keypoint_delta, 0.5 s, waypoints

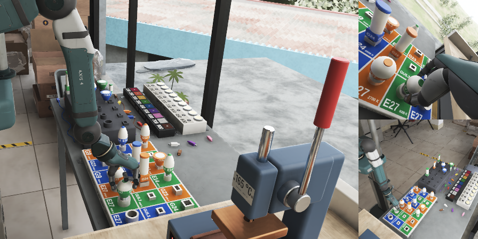R -106 687 943, 0 100 0, 96 0 28, 32, tips 17 14 124, 14 77 126, 6 44 69. Base. Camera 787, 4 42 90, 100 -10 0

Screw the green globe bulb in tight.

R500500500514500503487500495t478510500i521490499m500500500 B500500500
